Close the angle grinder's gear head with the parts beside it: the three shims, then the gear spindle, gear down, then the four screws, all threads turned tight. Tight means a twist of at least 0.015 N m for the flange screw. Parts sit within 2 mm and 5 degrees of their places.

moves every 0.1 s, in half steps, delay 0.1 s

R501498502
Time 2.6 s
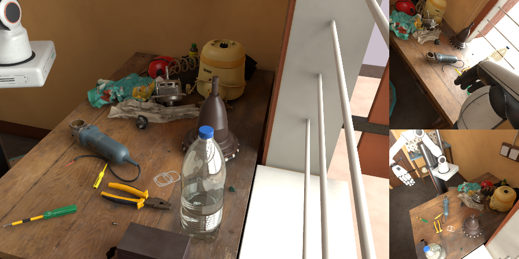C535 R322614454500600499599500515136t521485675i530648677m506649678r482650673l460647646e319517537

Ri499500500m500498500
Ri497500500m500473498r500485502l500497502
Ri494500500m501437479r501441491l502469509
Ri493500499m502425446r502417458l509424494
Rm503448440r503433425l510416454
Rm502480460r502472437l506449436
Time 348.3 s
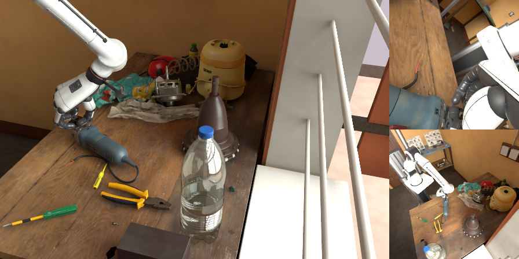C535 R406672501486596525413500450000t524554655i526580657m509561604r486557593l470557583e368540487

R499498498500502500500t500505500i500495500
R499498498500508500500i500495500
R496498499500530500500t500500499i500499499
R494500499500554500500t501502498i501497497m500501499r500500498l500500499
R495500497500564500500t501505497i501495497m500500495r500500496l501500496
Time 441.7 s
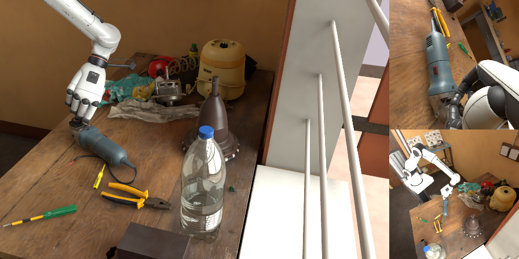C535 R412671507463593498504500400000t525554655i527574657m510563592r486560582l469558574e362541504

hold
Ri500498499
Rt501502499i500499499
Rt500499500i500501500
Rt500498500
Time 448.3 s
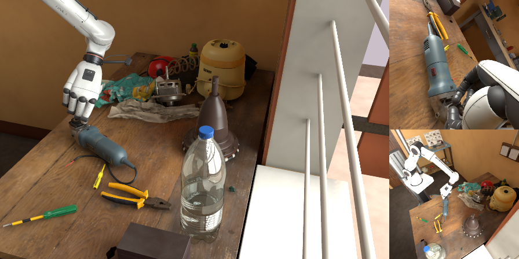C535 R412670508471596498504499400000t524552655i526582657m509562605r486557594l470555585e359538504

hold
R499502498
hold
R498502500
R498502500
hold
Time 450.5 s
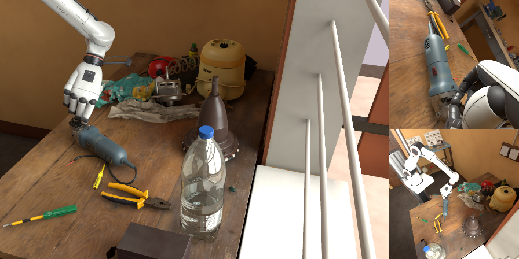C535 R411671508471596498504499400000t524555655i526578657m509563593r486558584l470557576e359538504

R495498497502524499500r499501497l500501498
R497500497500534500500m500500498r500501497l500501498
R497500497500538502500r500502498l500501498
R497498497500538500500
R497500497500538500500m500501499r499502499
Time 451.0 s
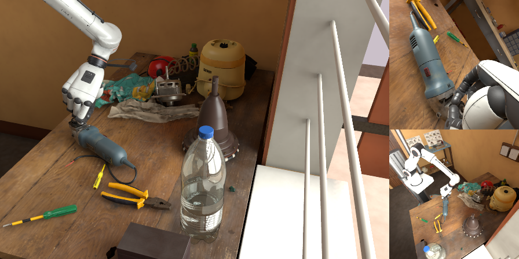C535 R411671508472596507473500404000t525555655i526577657m510563590r486560580l469559572e363541501

R497500497502528500500
R498500500502512500500
R496498499
hold
hold
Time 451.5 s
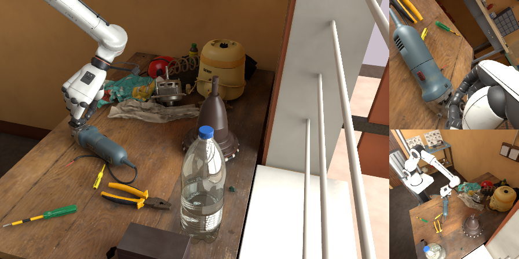C535 R411671508473596512461500408000t525555655i526578657m510564589r485561580l469559572e365542500

hold
R496500499500498500500t500503499i500497499
R496500501500492500500t499500500i500499500
R498500501500468500500t500499500i500501500
R498498501500442500500t500498500i500502500
R500498502500430500500
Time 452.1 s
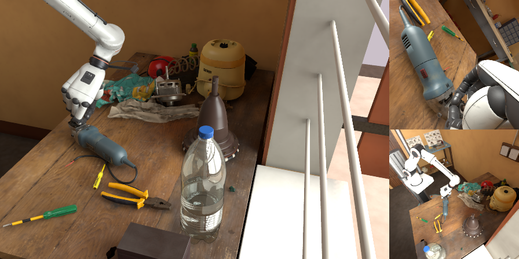C535 R411671508471595505484500401000t524554655i526578657m510564589r485561580l469559572e362540502

R500498502500430498500t500499500i500502500m500498507r500498505l500499502
R500498502500428498500m500498509r501497507l500500505
R497496503499432498500l500500504
R498496501499458498500l500499502
Rr500500502l500499502
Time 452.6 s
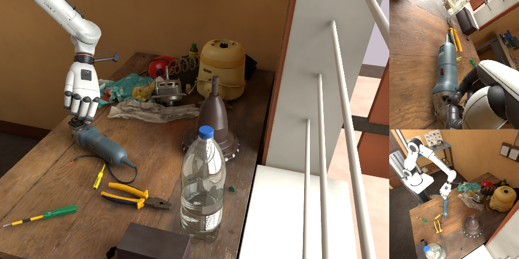C535 R410671508473596488540500408000t524553655i526581657m510562598r486558586l468558577e352533504

R500498500500498500500
Rm500500501l501500502
Rl501499501
Rt500503500m499499507r500499506l501498506
Rt500505500l501498506
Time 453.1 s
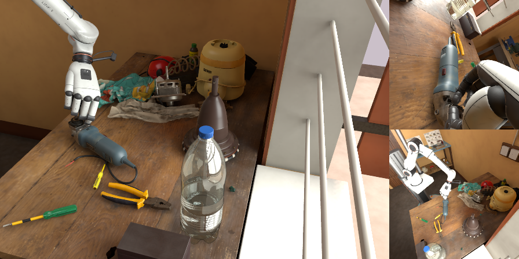C535 R411671508473596488541500409000t524554655i526581657m509562600r486558590l469556581e352533504

R500500498500506498500
R499500496500530498500t500500499
R499498496500554500500t500500499i500497499m500501500r500500499l500500499
R499498496500564500500t501503498i501494497m500500496r500500496l501501496
R499500494500568500500t501505498i501493497m500500495r500500496
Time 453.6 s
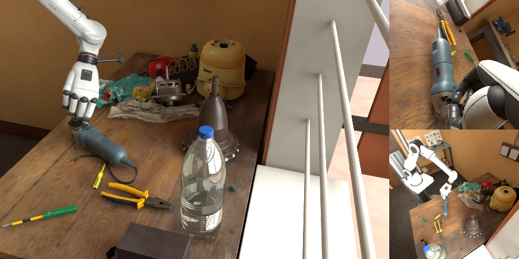C535 R411671508472596498507500400000t524558654i526580657m509562603r486557592l470556583e358537504

R497500495501566502500m500500495r500500496l501501496
R497500495501562502500t500502499i500496498m500500495r500500496l501501496
R499500498500538500500t500502500i500496498m500500496r500500496
Rt500502499i501495498m500500496r500501496l500501497
Rm500500496r499501496l500501497
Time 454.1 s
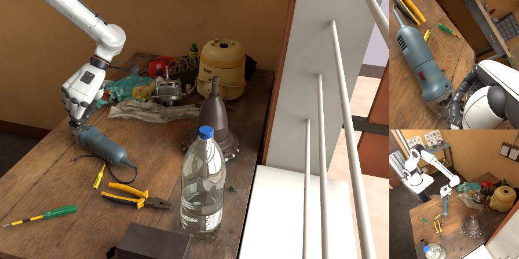C535 R411671508473596510465500406000t525560653i526578656m509562595r486557586l470557577e364541501

Rm500500496r499501496l500501497
hold
Rt500501500i500497498m500500501r500500501l501499501
R496498499502492500500t500496501i500501500m500500507r500497504l500499502
R498498500502470500500t500494502i500503501r500499509l501498508
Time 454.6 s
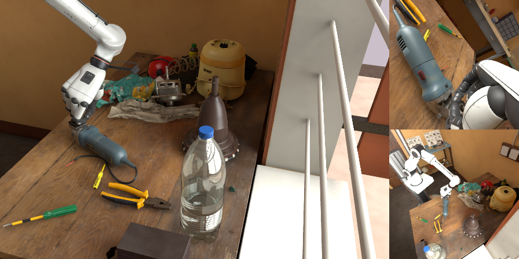C535 R411671508473596510467500406000t525559653i526578656m509561594r486557584l470557576e364541500

R498498501500450500500t500494502m500501511l500499506
R498500501498440500500t499495502i499502500r500501505l500500504
R500498502500436500500t500498501m500500503r500500503l500500503
R500496502500436500500m500500501r500500502
R498498501500440498500
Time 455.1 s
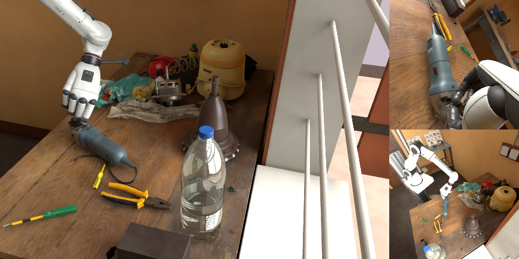C535 R411671508471595494521501402000t524553655i526581656m509562604r486557593l469556584e356535504

R498498500500462498500l501499501
hold
hold
hold
R499498498498512500500
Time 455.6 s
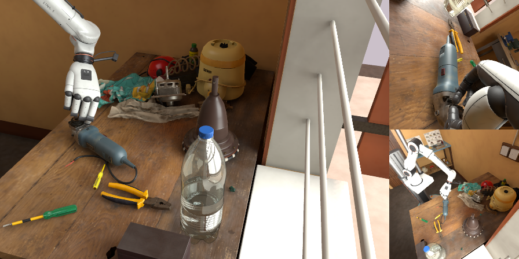C535 R411671508473596490537501407000t525553655i526581656m509562605r486557593l470555585e353533504

R499498498500526500500
R499500498500534500500
R497500495500536500500
R499500496500532500500
R499498498500522500500
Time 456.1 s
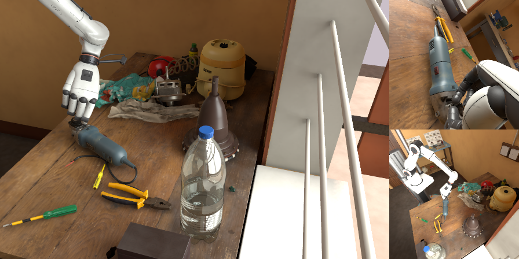C535 R411671508471596497509500400000t525553655i526581656m509562605r486557593l470555585e358537504

R499498498500512500500
hold
hold
hold
R496496499
R494494499
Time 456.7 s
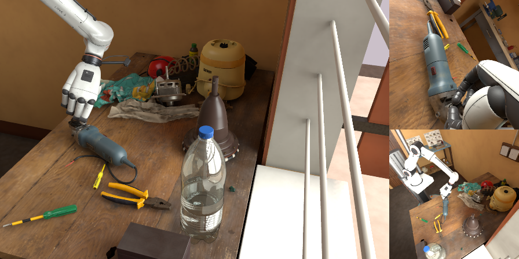C535 R411671508471596499504500400000t525553655i526581656m509562605r486557593l470555585e358537504

R494494499
hold
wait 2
R499500498
hold
R499502498
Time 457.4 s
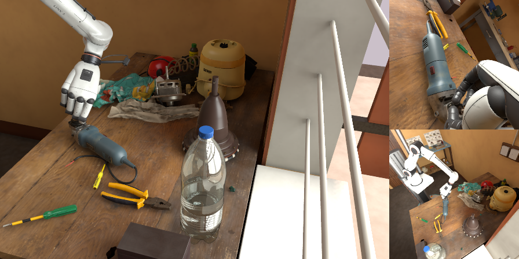C535 R410671508471596499504500400000t525553655i526581656m509562605r486557593l470555585e358537504

hold
hold
hold
Rt500505499i501495500
hold
Rt500505500i501495500
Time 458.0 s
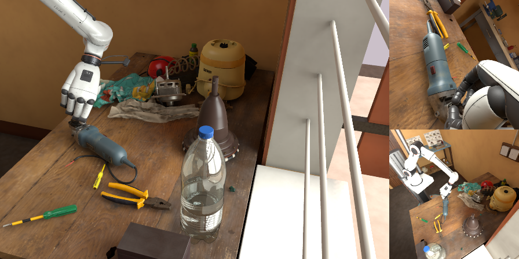C535 R410671508471596499504500400000t525556654i526578657m509562605r486557593l470555585e358537504

Rt500499500i500499499
R498500500t500500499i500498498m500500499r500501499l500500499
Rt500501499i500497498m500500496r500500496l500500496
Rt500502499m500500495r500500496l501500496
Rm500500495r500500496l501501496
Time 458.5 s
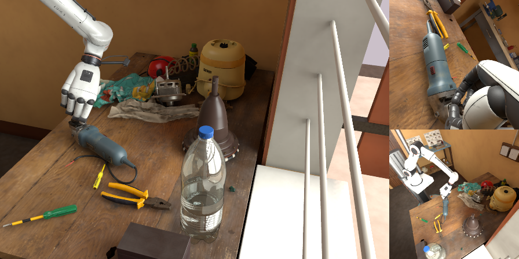C535 R410671508471596499504500400000t525557654i526578657m509562601r486557590l470555581e358537504

Rm500500495r500500496l501501497
R500500498t501503499i501495498m500500496r500500496l500501497
R505500497502500500500t501504498i501494497m500500496r500501496l500501497
R507500496502508500500m500500496r500501496l500501497
R505500495500522500500t501506497m500500496r499501496l500501497
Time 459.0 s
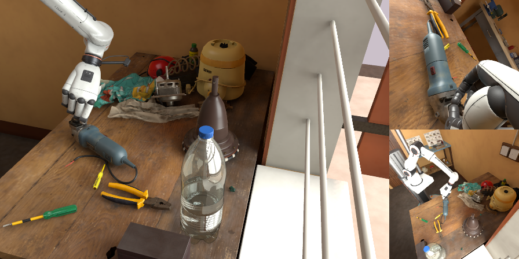C535 R411671508471596500501501400000t524556654i526577656m510562594r486557584l470557576e359538503

R501500494500530500500m500501496r499501497l500501497
R501500494500534500500r499502498l500501498
R501500494500534500500t502506497m500502498r500502498l500501498
R501500494500534500500
R499500494500526500500r500502499
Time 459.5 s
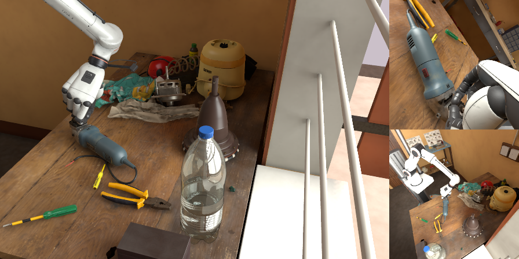C535 R411671508472596508471500404000t523556654i526577656m510564590r486560580l469559572e364541501

R501500496500514500500
hold
hold
R499500496502498500500t502505498i501496498
R499500496502492500500t500502499i500499499
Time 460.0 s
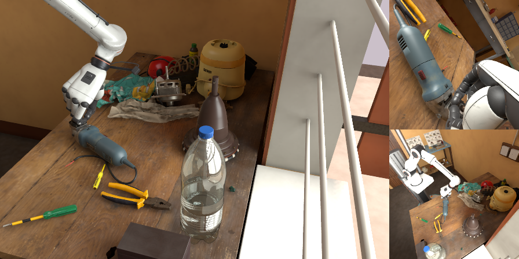C535 R411671508472596510466500406000t523556654i526577656m510564589r486561580l469559572e365542500

R501500496500470500500t500499500i500501500
R500500498500448500500t500498500
R500498500500440500500i500502500
R500496502500438498500m500500503r500499502l500499502
R500498502500436498500t501499500i500502500m500499508r500496505l501498505
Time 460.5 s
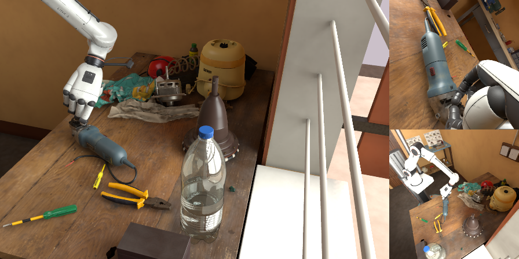C535 R412671507470595498510501401000t523554654i526579656m510564590r486561580l469559573e358537503

R498498501499440498500m499497511r500497509l500499504
R498498500499464498500m499499505l501498507
R498496500500488498500m500500503r500500506l500500505
R499498498m500500503
Rm500500503r500500503l501500502
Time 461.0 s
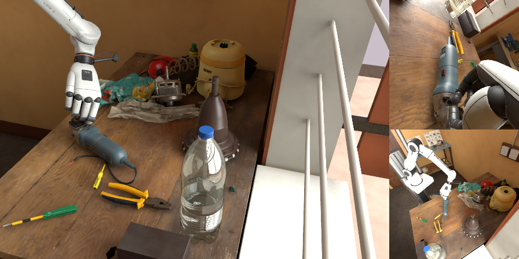C535 R412671507473596489538501408000t524554654i526580656m509562601r486557591l469557581e353533504

Rm500500503r500500502l501500502
Rt501502500i500498500m500500504r500500502l501499503
R499498498500502500500t500505500i500495500
R499498498500508500500
R499498496500530500500t500499500i500495500
R499500496500552500500t501501499i501498499m500500499
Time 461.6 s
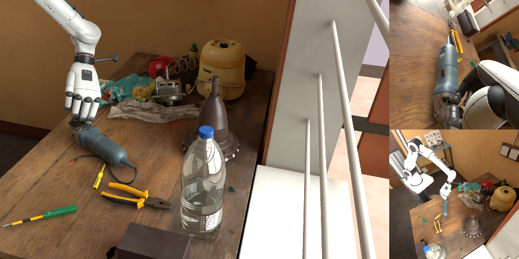C535 R411671507472596491533500405000t524556655i526578657m509562605r486557594l470556584e355534504

R499500496500562500500t501504497i501497497m500500496r500500496l500500497
R497500495500562500500t501506497i501496497m500499495l501500496
R499500496500564500500m500500495r500500496l501501496
R499498496501560502500t501506497m500500495r500500496l501501496
R499498496501538502500m500500496r500500496
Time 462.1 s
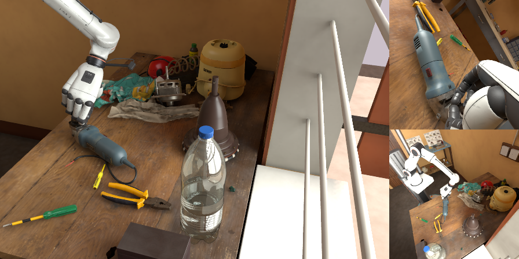C535 R411671507472596507475500403000t524556654i527577657m509562599r486557589l470556580e364541501

Rm500500496r500501496l500501497
Ri501495497m500500496r500501496l500501497
Rm500500496r500501496l500501497
Rt501505498i500496498
R499500498500498500500t500502499i500499499m500500501r500500501l500500501
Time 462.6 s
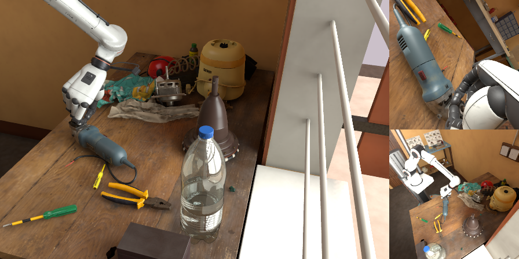C535 R411671507472595511465500406000t524556654i527577657m509562593r486558583l470558575e365542500

R500500498500492500500t500499500i500501500m500500503r500500503
R500498498500470500500t500498500i500502500
R500498500500448498500i500502500r500500501
R498498501500438498500i500502500m500500501r500500501l501499501
R498498501500436500500m500500503r500500503l501498504
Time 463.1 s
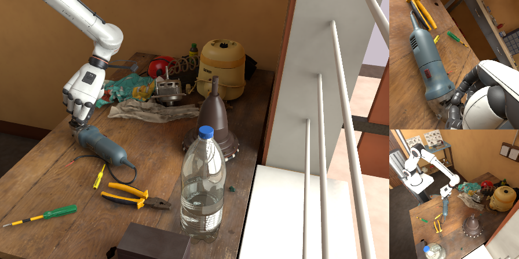C535 R412671507471596503491501400000t523554655i526579657m509561595r486558585l469558576e360539503

R500498502500434500500t501500500m499500507r499501505l500498506
R500496502500440498500m499500507r499501505l500499506
R498496501500462498500m500501506r500500503l500500503
Rm500500503r500500502l501500502
Ri499500500m500500502r500499502
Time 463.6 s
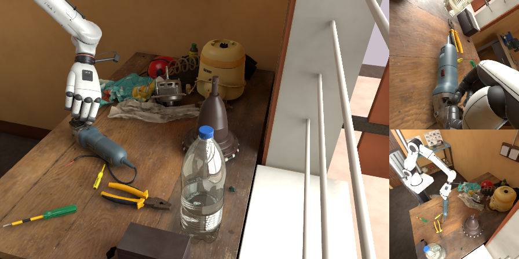C535 R412671507472596489539501408000t524554655i526580657m509562604r486558591l469556583e353533504

Rm500500501
Rt500503500i500497500r500499502
R499498498500502500500t500505500i501495500
R499498498500508500500i501495500
R499498496500530500500t500500499i500499499
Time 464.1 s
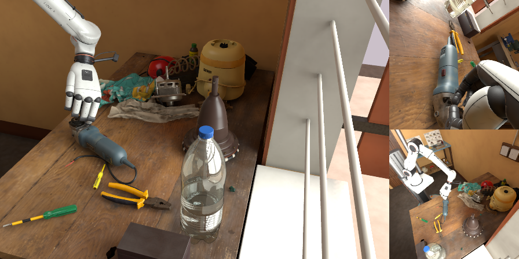C535 R412671507472596490536500407000t524556655i526577658m509561605r486557594l470556584e353533504

R499500496500552500500t501502498i500498498m500500499r500500498l500500499
R499500496500562500500t501504497i501496497m500500495r500500496l500500496
R499500496500564500500t501506497i501495497r500500496l501500496
R497500495500566500500m500500495r500500496l501501496
R497498495500562500500m500500496r500500496l501501496
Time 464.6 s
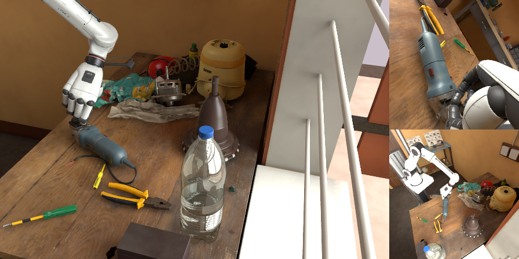C535 R412671507472596505481500402000t524556655i527577656m509562600r486557589l470556580e362540502

R497498495502540500500m500500496r500501496
Rm500500496r500501496l500501497
Rm500500496r500501496l500501497
Rm500500496r499501496l500501497
Rt501505498i501496498
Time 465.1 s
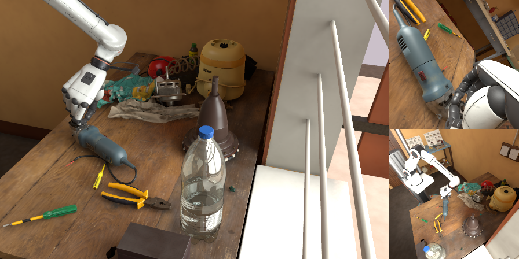C535 R411671507473596511464501407000t524556655i526577656m509562593r486558583l470558575e365542500

Rt500502499i500499499m500500501r500500501l500500501
R500500498500492500500t500499500i500501500m500500503r501499503
R500500500500470500500t500498500i500502500
R500498500500448500500i500502500r500500501
R500496502500436500500m500500502r500500502l500499502
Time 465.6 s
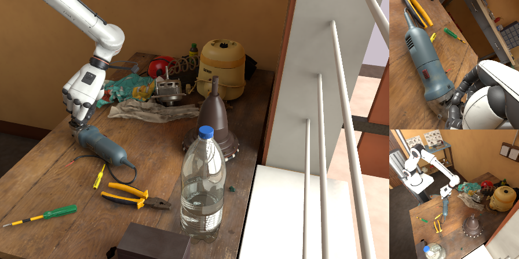C535 R412671507471596505485501401000t524554655i527579656m509562595r487557585l469558576e362540502

R498498501500434500500m500500503r499500504l500500504
R498498501500432500500i499501500m500500503r499501505l500500504
R500498502500438498500m500500503r500500506l500500504
R500496502500462498500m500500503r500500503
Rm500500503r500500503l500500502
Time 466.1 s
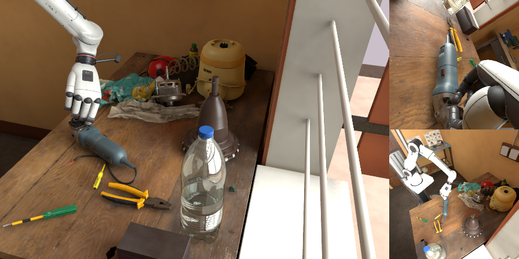C535 R412671507472595489538501408000t524554655i526581657m509561599r486557592l469557581e353533504

R499498498m499500503r500500502l501499502
Rm499500503
Rt500503500i500497500m500501505l501499502
Rt500505500i500495500m500501504
R499498498500508500500
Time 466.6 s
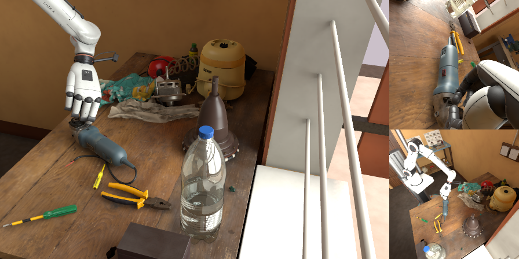C535 R412671507473596489539501408000t524556655i526579657m509562605r486557594l470556584e353533504

R499498498498530500500t501500500i500499500
R499500496498552500500t501501498i501498498m500500499r500500499l500500499
R499500494500564500500t501504497i501496497m500500496r500500496l500500496
R499500494502568500500t501506497i501495497m500499495l501501496
R499498494502568500500m500500495r500500496l501501496
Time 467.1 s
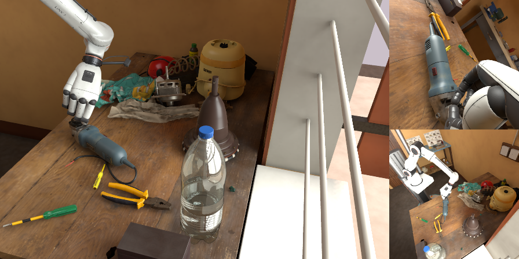C535 R411671507471596502492500400000t524556655i526577656m509561602r486557590l470556581e361539503

R497498495500562500500m500500495r500500496l501501497
R499500496500538500500m500500496r500500496l500501497
R499500498m500500496r500501496l500501497
Rm500500496r499501496l500501497
Rm500500496r499501496l500501497
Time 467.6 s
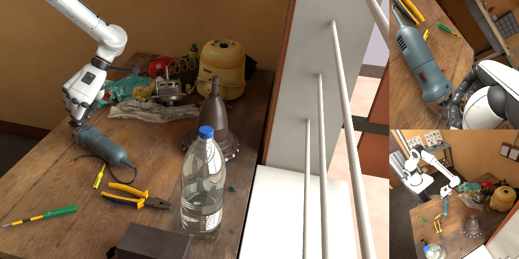C535 R412671507473596510464500407000t524556655i526578656m509562594r486558584l470558576e365542500

Rt501504498i501496498
Rt500502499i500499499m500500501r500500501l500500501
R499500498500492500500t500499500i500501500m500500503r501500503
R500500498500470500500t500498500i500502500
R500498500502446500500
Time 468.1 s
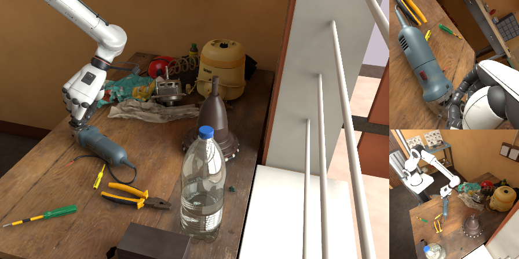C535 R412672507472596508473500404000t524555655i527579656m509561595r487558585l469558576e364541501

R500496502502436500500
R500496502500432500500m500500505r499499503l500499502
R500498502499432498500i499501500m500500507r500498504
R497498503499438498500m500500507r500498504l501497505
R498496501500460498500r500500503l501498505
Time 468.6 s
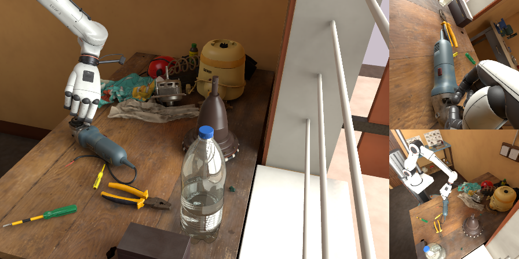C535 R412672507472595490534500406000t524554655i526581657m509561602r487556589l469557579e354534504

R498496500m499500503r500500503l501499505
Rm499501502r499500503
Rm500501502l500500502
Rt500503500i500497500r500501502
R499498498500502500500t500505500i500495500
R499498498500508500500i501495500
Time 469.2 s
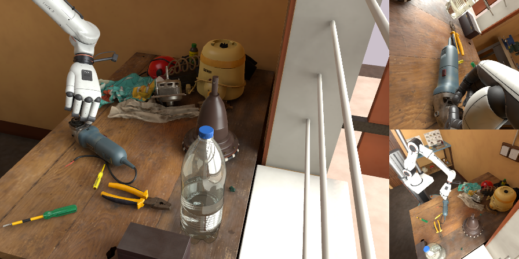C535 R412671507473596489539500408000t524555655i526580657m509562605r486557593l470555584e353533504

R499500496500530500500t500499500i500498500
R499500494500554500500t501501498i501498498m499500499r500500499l501500499
R499500494500566500500t501504497i501496497m500500496r500500496l501501497
R499500496500568500500t501506497i501495497m500500495l501501496
R499500496500568500500m500500495r500500496l501501496
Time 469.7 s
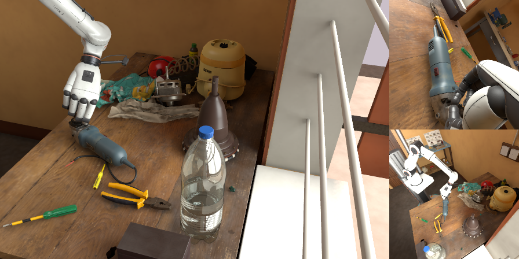C535 R412671507471596500499500400000t524555655i527577656m509562602r486557591l470556582e361539503

R497498495500564500500m500500495r500500496l501501496
R497498495501538502500m500500496r499500496
R499500498501514502500m500500496r499501496l500500497
Rm500500496r500501496l500500497
Rm500500496r500501496l500501497
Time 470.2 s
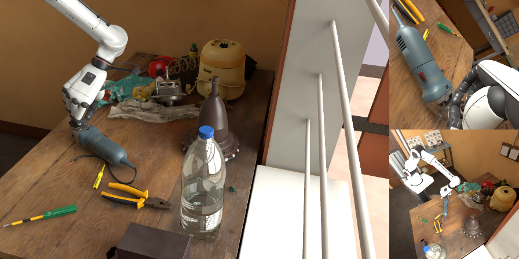C535 R412671507473596511462500407000t524556655i527577656m509562595r486557585l470557577e365542500

Rt501505498i500496498
R499498498500498500500t500502499i500499499m500500501r500500501l500500501
R499500498500492500500t500499500i500501500m500500503r500499503
R498500500502468499500t500498500
R498498500502444500500i500502500
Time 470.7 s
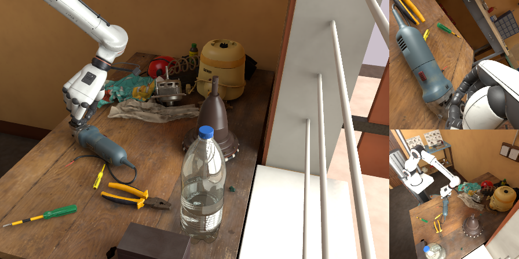C535 R412671507472596509468500405000t524555655i526578656m509562594r486557584l469558576e364541501

R498496501500434500500m500500503r500500502l500500502
R500498502499432498500r500501505l500500504
R500498502500432498500m500500503r500501505l500500504
R500496502500436500500m500500503r499501505
R498496501499460498500m500500503r499500503l500500502
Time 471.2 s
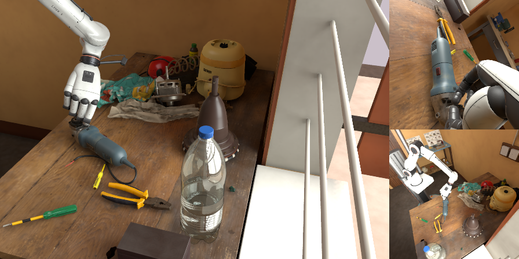C535 R412671507471595492529501404000t524554655i526580656m509562598r486558590l469558580e354534504

R498498500499486498500m500500503r500500503l500500502
Rt501500500m500500503r500499502l500499502
Rm499500503l501499501
Rt501503500i500498500m499500504l501498502
Rt500505500i500495500
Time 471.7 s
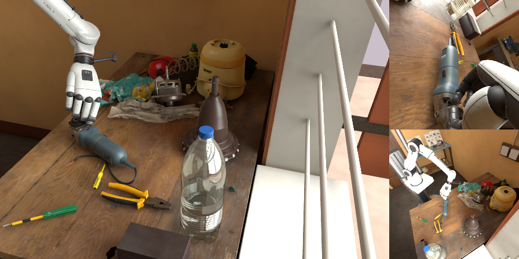C535 R412671507473596488540500408000t525554655i526580657m509561603r486557594l469556583e353533504

R499498498502508500500
R499498496500532500500t500500499i500500499
R497498493500556500500t500502498i500498498m500501499r500500499l501500499
R499500496500568500500t501504497i501496497m500500496r500500496l501501496
R499500496500570500500t501506497i501495498m500500495
